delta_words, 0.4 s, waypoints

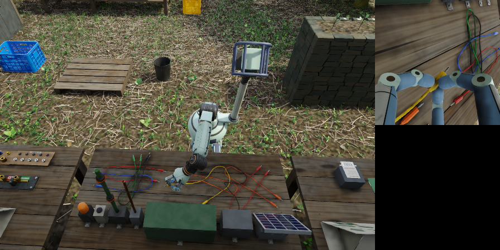R -102 1287 709, -63 77 -10, -52 -32 79, 9, tips 0 -14 132, 9 5 131, -11 7 132. Base. Camera 1359, 0 74 67, 100 0 0

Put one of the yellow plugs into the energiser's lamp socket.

R left 51 near 10 tipaway 3 ccw 20 tipleft 3 close 9t500509494i498498500m510490490 B500500500
